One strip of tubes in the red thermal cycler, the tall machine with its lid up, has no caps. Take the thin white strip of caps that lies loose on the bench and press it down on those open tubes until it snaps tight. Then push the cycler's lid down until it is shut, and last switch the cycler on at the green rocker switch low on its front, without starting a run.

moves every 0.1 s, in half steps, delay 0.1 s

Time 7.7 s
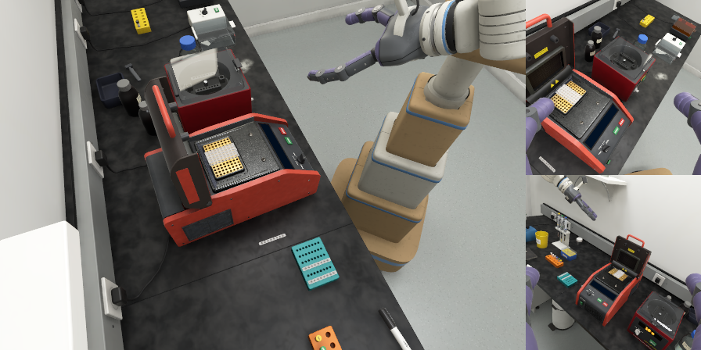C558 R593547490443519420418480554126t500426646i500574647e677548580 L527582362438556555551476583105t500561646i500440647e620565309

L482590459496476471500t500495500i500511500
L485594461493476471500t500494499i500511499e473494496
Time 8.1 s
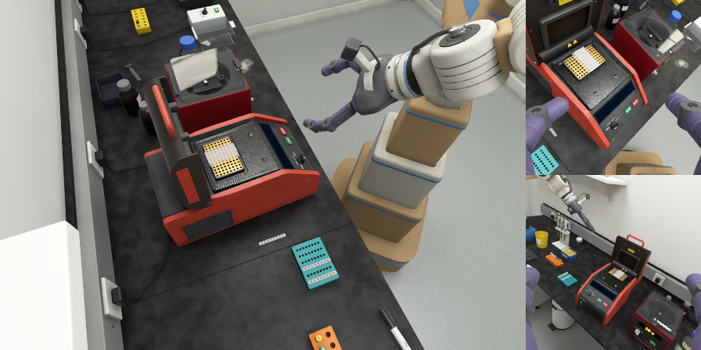C558 R593547490443519420418480554126t500426646i500574647e677548580 L523605352443571542528469591081t500552646i500454646e614564309

L486594464488478482500t500492499e471498500
L486596467489478485500t500497500i500513499e470500501
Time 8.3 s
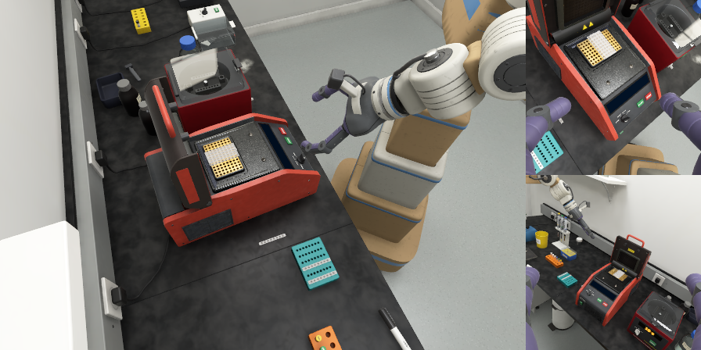C558 R593547490443519420418480554126t500426646i500574647e677548580 L521615348446576536520470593074t500547646i500456646e612564309

Re502500501 L485594468487480487500i500501500e466504501
L486596471488482489500t500499500
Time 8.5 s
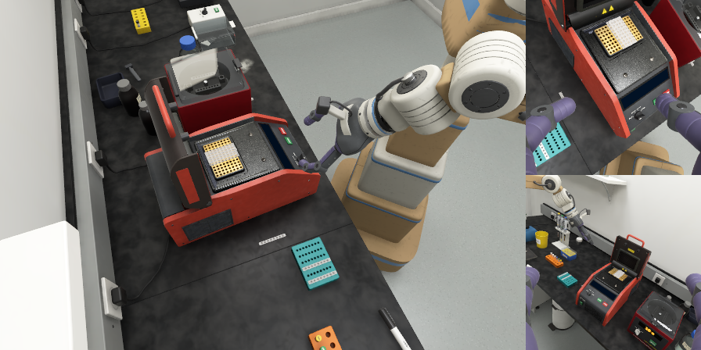C558 R593547490443519420418480554126t500426646i500574647e677548580 L519626345448580529511473596068t500546646i500461646e608564309

L486598474488482492500t500493500i500508499
L486600478487482494500t500483498i500524495
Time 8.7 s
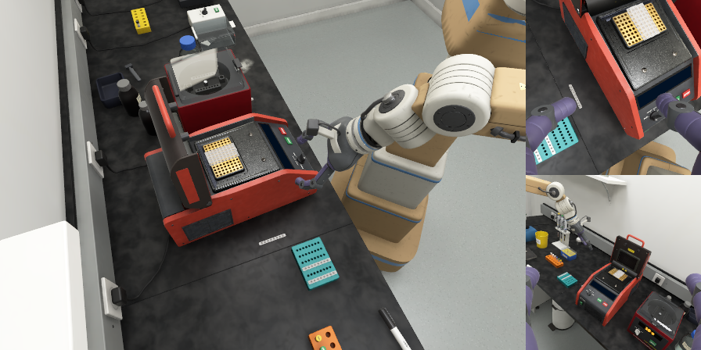C558 R593547490443519420418480554126t500426646i500574647e677548580 L517636342449583522504476597067t500544646i500460646e604564309

L486600481488482497500t500500499i500496500
L486598485488482499500i500488501
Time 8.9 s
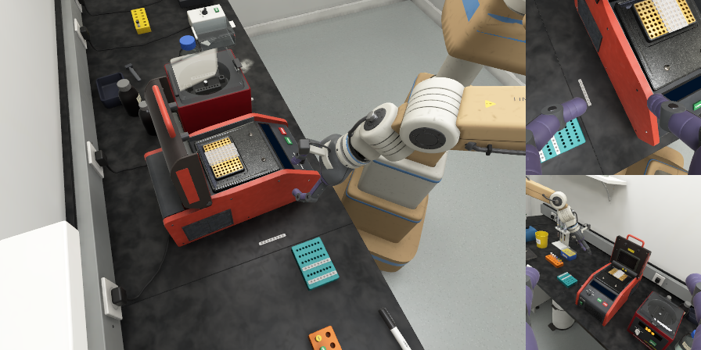C558 R593547490443519420418480554126t500426646i500574647e677548580 L516645340450585517499480598046t500535645i500473644e601565309

L487600487489482502500
L488602489488482504500
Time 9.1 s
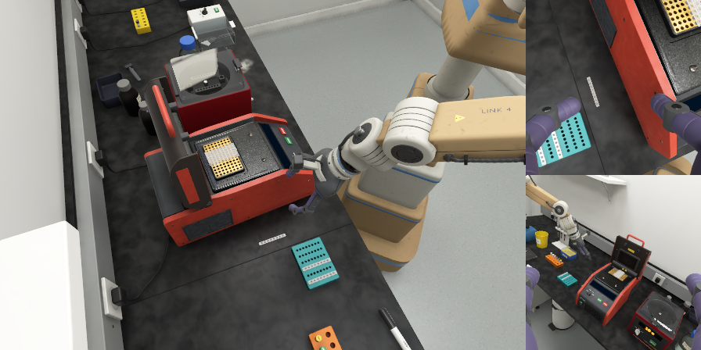C558 R593547490443519420418480554126t500426646i500574647e677548580 L514656338449585510493484598065t500542645i500460646e595565310

L488602492488484507500
L486604495489484509500
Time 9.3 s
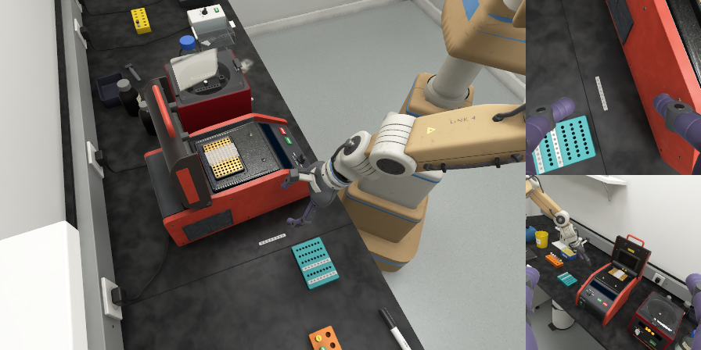C558 R593547490443519420418480554126t500426646i500574647e677548580 L513669336447585502486489598070t500543645i500457646e582568314

L487602498488486511500e403548560
L486604503489486512500e420576564
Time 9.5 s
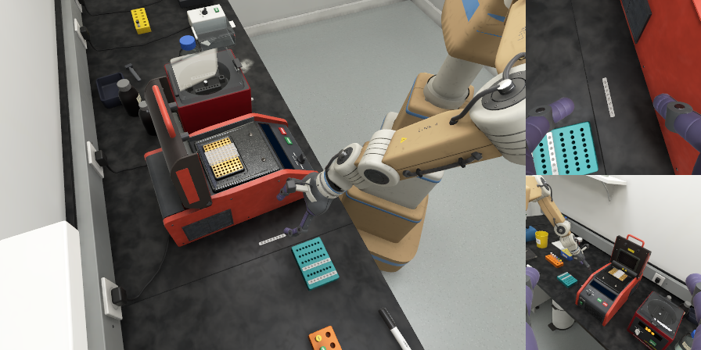C558 R593547490443520420418480554126t500426646i500574647e677548580 L510680335445583495481493598070t500544645i500457646e572572320

L491610506488486514500e441598569
L490608508488486518500e457612577
